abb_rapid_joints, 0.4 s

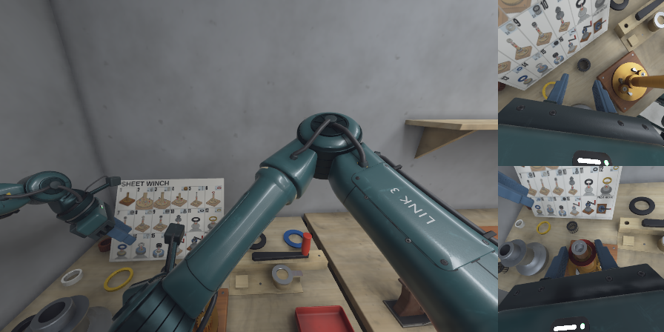R joints 117 2 -110 124 -122 84 124, 402 42 207, 77 6 -64, 8 -100 0, 50. L joints 108 44 -111 82 -59 59 -34, 575 183 207, 21 -45 -87, -90 -44 1, 46. Torso joints 431. Base. Head -18 19. Camera 118 -28 541, 90 -28 -33, -30 -95 0
T_ROB_R: MoveAbsJ [117.3,1.9,-109.6,123.9,-122.2,84.3,123.8], vmax, fine, tool0;
T_ROB_R: g_MoveTo 50.2;
T_ROB_L: MoveAbsJ [108.4,44.2,-111.1,82.4,-59.2,58.6,-33.9], vmax, fine, tool0;
T_ROB_L: g_MoveTo 46.0;
Set_torso [431.4];
Set_base [0.0,0.0,0.0];
Set_head [-17.5,19.5];

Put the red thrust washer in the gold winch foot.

T_ROB_R: MoveAbsJ [113.8,-0.9,-114.6,123.1,-127.2,83.5,128.1], vmax, fine, tool0;
T_ROB_R: g_MoveTo 40.3;
T_ROB_L: MoveAbsJ [108.5,44.1,-111.1,82.4,-59.1,58.7,-33.9], vmax, fine, tool0;
Set_base [0.0,-0.1,0.0];
